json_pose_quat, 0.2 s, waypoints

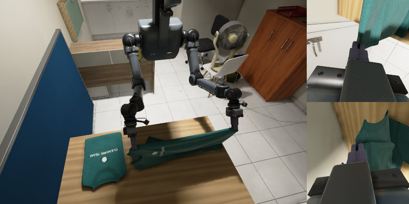R 764 -304 1054, 64 1 -77, -77 -1 -64, 4. L 751 323 1053, 64 1 -77, -77 0 -64, 4. Base. Camera 1142 -273 1838, -65 13 -75, 18 98 1
{"right": {"position": [0.764, -0.304, 1.054], "rotation": [0.241, -0.668, 0.662, -0.239], "gripper": 0.004}, "left": {"position": [0.751, 0.323, 1.053], "rotation": [0.244, -0.667, 0.662, -0.240], "gripper": 0.004}, "base": [0.000, 0.000, 0.000]}

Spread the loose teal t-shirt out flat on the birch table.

{"right": {"position": [0.773, -0.304, 1.055], "rotation": [0.242, -0.668, 0.661, -0.241], "gripper": 0.001}, "left": {"position": [0.761, 0.323, 1.054], "rotation": [0.245, -0.667, 0.661, -0.240], "gripper": 0.002}}
